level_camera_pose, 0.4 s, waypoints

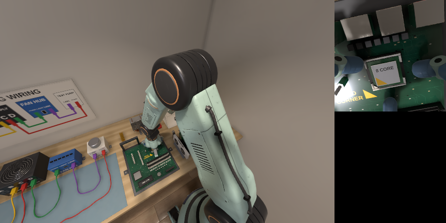R -81 670 343, 1 100 6, 97 1 -23, 58, tips 0 -42 139, 31 18 135, -29 17 135. Base. Camera 696, 0 70 71, 100 0 0
R480668336501600506597501477058t500500500i500500500m500500500 B500500500

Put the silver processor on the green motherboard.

R480662335501600506597500476051t500508496i497499499m500501500
